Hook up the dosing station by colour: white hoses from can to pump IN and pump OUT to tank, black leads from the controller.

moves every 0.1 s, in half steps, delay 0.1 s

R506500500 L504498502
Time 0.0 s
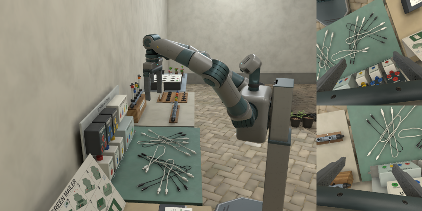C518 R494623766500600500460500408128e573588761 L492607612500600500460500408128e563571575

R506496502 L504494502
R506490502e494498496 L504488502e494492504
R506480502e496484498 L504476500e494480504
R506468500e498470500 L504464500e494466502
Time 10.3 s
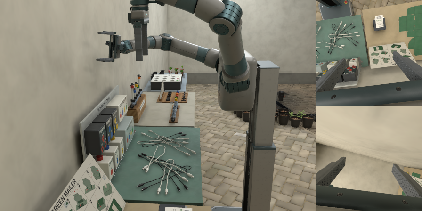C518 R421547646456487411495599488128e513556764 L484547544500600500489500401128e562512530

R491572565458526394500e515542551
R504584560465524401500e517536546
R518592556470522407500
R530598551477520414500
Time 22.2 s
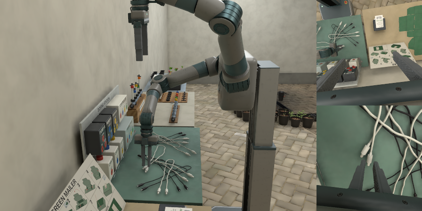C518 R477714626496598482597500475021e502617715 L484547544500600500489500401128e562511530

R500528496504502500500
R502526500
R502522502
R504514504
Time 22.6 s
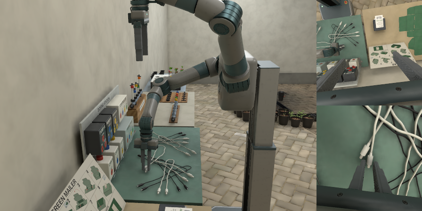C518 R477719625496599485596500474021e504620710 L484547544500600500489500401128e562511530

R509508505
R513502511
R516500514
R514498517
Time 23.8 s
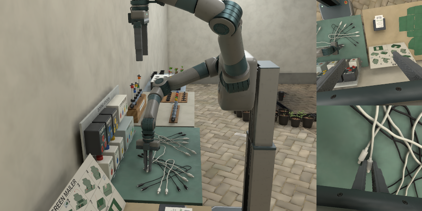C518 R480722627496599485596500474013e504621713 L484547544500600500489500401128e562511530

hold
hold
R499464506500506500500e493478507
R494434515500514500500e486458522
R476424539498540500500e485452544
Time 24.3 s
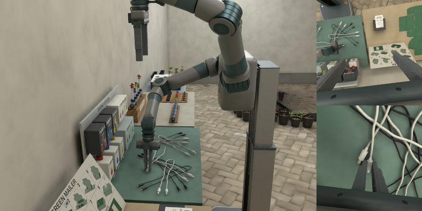C518 R479719628496599485596500472013e504621714 L484547544500600500489500401128e562511530

R462438562498564500500e488460556
R450460580496584502500
R445476586496592502500
R443486589496594502500
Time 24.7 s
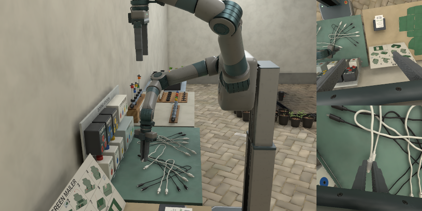C518 R473710638490599486580500439013e501613722 L484547544500600500489500401128e562511530

R443490589498594502500e505502550
R443490589498594504500e504500540
R443490591500594504500e503500532
R441494591500592504500e505504526
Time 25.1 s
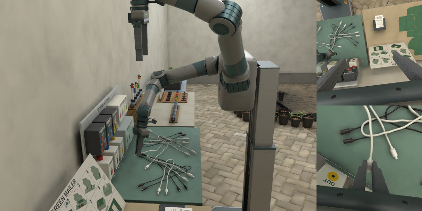C518 R463708652482598493536500407013e502613732 L484547544500600500489500401128e562511530

R439500585500584504500e504508516
R437510565500562504500
R442516540500538502500
R460514520
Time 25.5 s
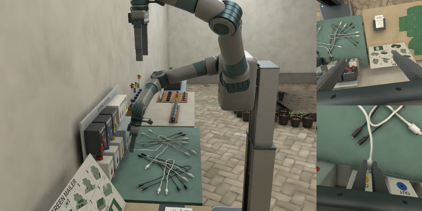C518 R452709665480598502493500400013e503614736 L484547544500600500489500401128e562512530

R481508508500506502500
hold
R500498502
hold
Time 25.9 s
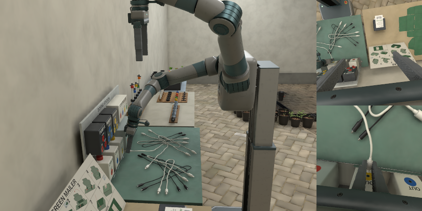C518 R448711666479598503488500401013e503616734 L484547544500600500489500401128e562512530

hold
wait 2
R502498500
hold
hold
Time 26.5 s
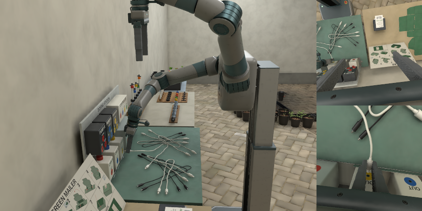C518 R448711666479598503488500401013e503616734 L484547544500600500489500401128e562512530

hold
R492498501
R486498501
R482496502
R484496502
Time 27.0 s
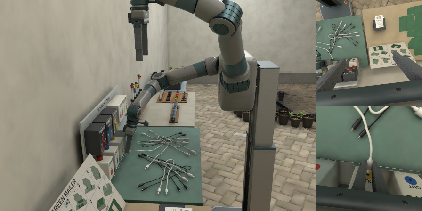C518 R447711666479598503488500401013e503616733 L484547544500600500489500401128e562512530

R484496502
R484498502
R476498505500500504500
R464500506501500508500
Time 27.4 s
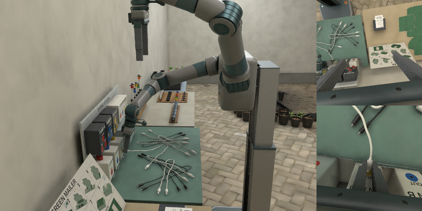C518 R444710666480598503488500401013e503616732 L484547544500600500489500401128e562512530

R454500507
R452500507499500508500
R454500507
R460500506
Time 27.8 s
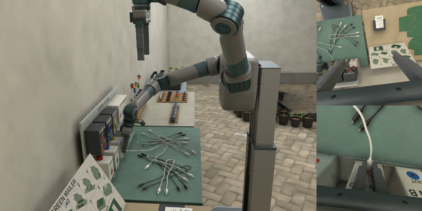C518 R442710667480598503488501401013e503617729 L485547544500600500489500401128e562512531

R474500505499500508500e498494500
R490500503498500504500e499492508
R498500502
R500500502
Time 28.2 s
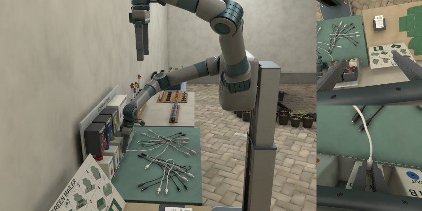C518 R442710667480598503488501401013e503616729 L484547544500600500489500401128e561512531

R500500502
hold
hold
hold
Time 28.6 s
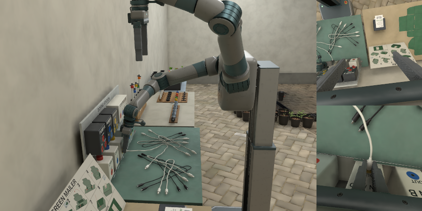C518 R442710667479598503488501401013e502616731 L484547544500600500489500401128e562512530

hold
hold
R488500501499500510500
R476500503500500518500
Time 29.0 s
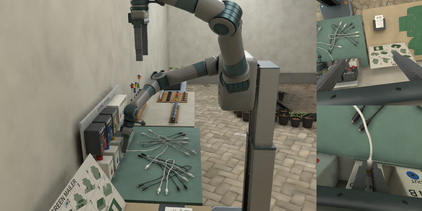C518 R442710667479598503488501401013e502616731 L484547544500600500489500401128e562512530

R466500506500500518500
R458500506502500516500
R456500507
R460500506
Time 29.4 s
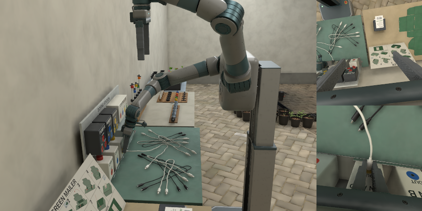C518 R442710667475597503488500401013e503616731 L485547544500600500489500401128e562512531

R474500505501500508500
R490500503498500504500
R496500502
R500500502
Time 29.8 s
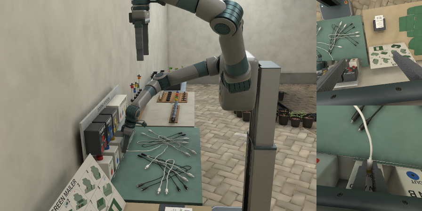C518 R442710667475597504488501401013e503617731 L484547544500600500489500401128e561512531

hold
hold
hold
R498500500
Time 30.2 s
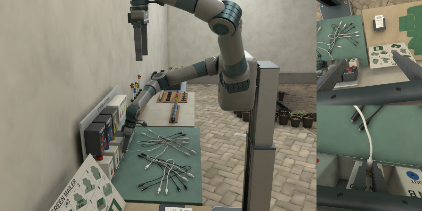C518 R442710667474597503488500401013e503616732 L484547544500600500489500401128e562512530

R498500500500500502500
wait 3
R502498502500500500500
hold
hold
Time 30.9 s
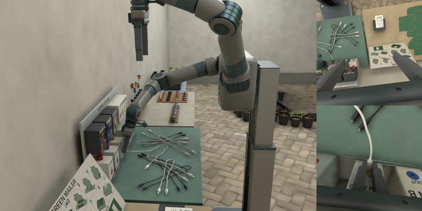C518 R442710667474597503488500401013e503616732 L484547544500600500489500401128e562512530

hold
hold
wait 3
R502498502500500500510
R502498502500500500506
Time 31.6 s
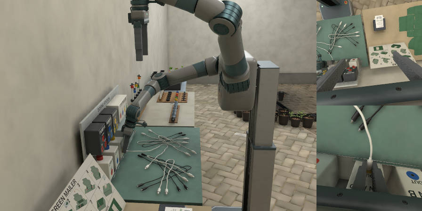C518 R442710667474597503488500401013e503616733 L484547544500600500489500401128e562512530

hold
hold
hold
R506498501499500494500
R510498499499500490500
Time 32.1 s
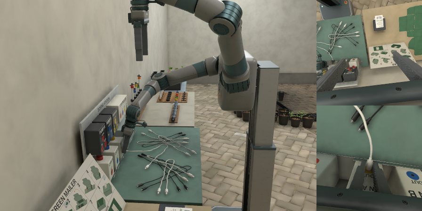C518 R442710667475597503488500401019e503616732 L484547544500600500489500401128e562512530

R510498499
hold
hold
hold
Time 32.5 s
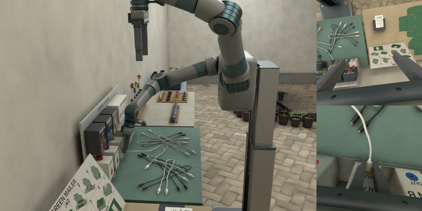C518 R443711666479598503488500401019e503617732 L484547544500600500489500401128e562512530

R502498504500500500481
hold
R502498502
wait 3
R492498503500500504500
R480498504501500506500
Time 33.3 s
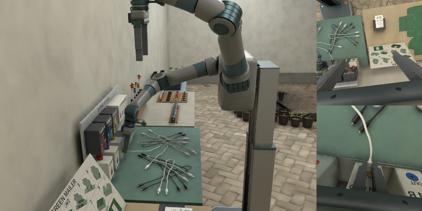C518 R443711667479598503488501401013e503617732 L484547544500600500489500401128e562512530

R470498505501500508500
R462498506
R460498506
R464498506499500508500
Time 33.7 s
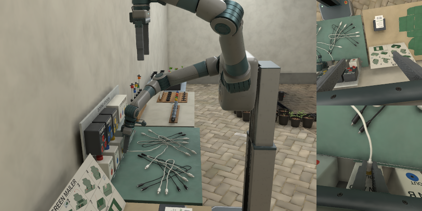C518 R443711667479598503488501401013e503617730 L485547544500600500489500401128e562512530

R482498504499500506500
R498498502498500504500
R504498502498500502500
R508498501
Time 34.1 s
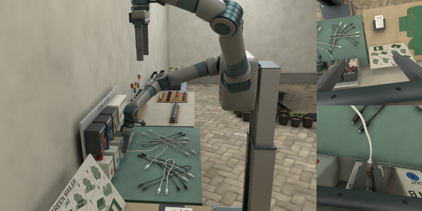C518 R443710667480598503488501401013e503617730 L484547544500600500489500401128e561512531

hold
hold
hold
hold
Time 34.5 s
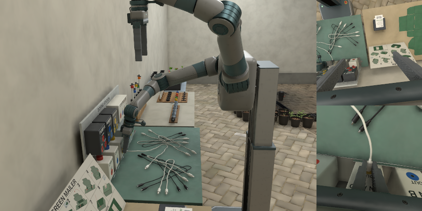C518 R443710667480598503488501401013e503617732 L483547544500600500489500401128e562512530

R506498499
hold
R504498502
hold
hold
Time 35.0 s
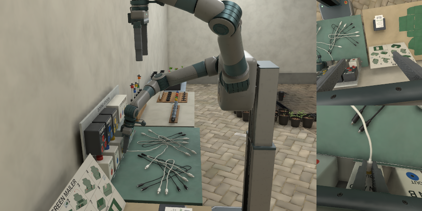C518 R443711667479598503488500401013e503617732 L484547544500600500489500401128e562512530

hold
R504498502500500500512
hold
hold
hold
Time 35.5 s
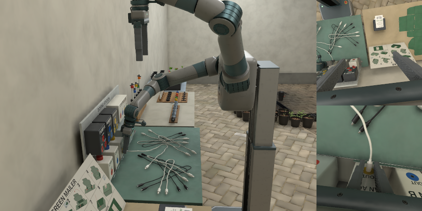C518 R443711667479598503488500401025e503617732 L484547544500600500489500401128e562512530

R508488499500498500500
R525466491500492500500
R546444479498476502500
R566434459498452502500
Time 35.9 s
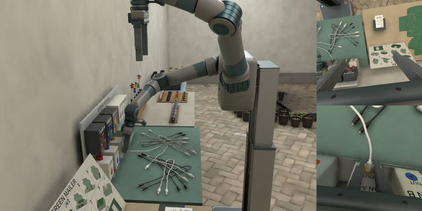C518 R444709666479598503490501401025e503616733 L484547544500600500489500401128e562512530

R578442443500432502500e494462519
R583456431500418500500e492466503
R583476427500412500500
R583498427498410500500
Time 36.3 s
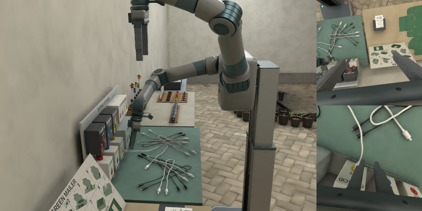C518 R456699658478597495523500403025e502610737 L484547544500600500489500401128e562512530

R583518427498410500500
R585536427498410500500
R579550431498416500500e502526464
R566558445498430500500
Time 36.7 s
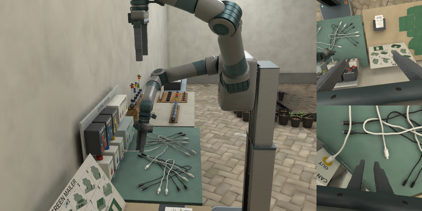C518 R469701645483597484569500427025e502611734 L484547544500600500489500401128e562512530

R548552461498448500500
R530536479498470500500
hold
hold
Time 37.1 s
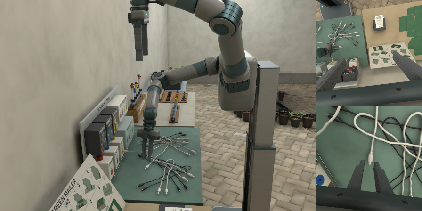C518 R478710637490597479589500454025e502615730 L484547544500600500489500401128e562511530

hold
hold
R502520500
R500540500500500502500
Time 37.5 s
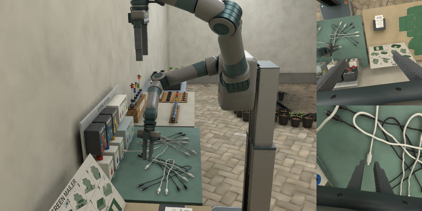C518 R478711637490597478590500456025e502616730 L484547544500600500489500401128e562511530

R502552502
R500548502
R502538502
R500526502
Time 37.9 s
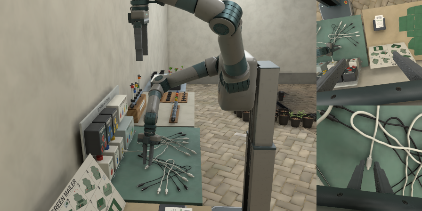C518 R478718637489597478590500456025e504621728 L484547544500600500489500401128e562511530

R500514502498500500500
hold
R502500502
R502500502500500500475
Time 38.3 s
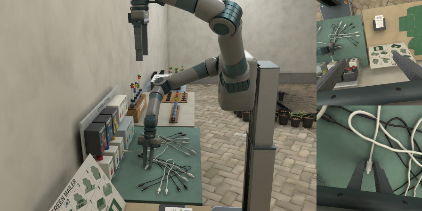C518 R478722636489597478590500456025e505623728 L484547544500600500489500401128e562511530

hold
hold
hold
hold
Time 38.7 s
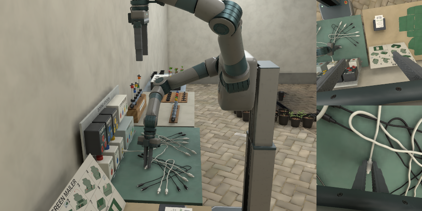C518 R478722637489597478590500456013e505623728 L484547544500600500489500401128e562511530

hold
R502468502500502500500
R497436506500508500500e487460511
R478402516500526500500e482438520
R461388530500546500500e482432524
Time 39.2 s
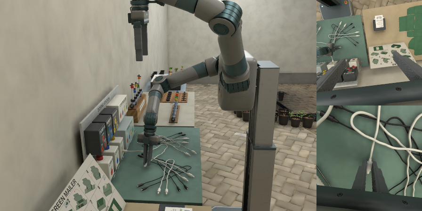C518 R477716637489597478589500454013e504621729 L484547544500600500489500401128e562511530

R444384542500566500500e487436528
R433386551500578500500e488438521
R428390556500586500500e490440515
R426392556502588500500e491442509
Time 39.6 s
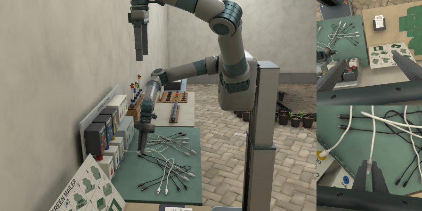C518 R468697644481597484565500424013e501610734 L484547544500600500489500401128e562511530

R426392558502590498500e490440499
R426394558500590500500
R426402556500584500500
R425418552500576500500
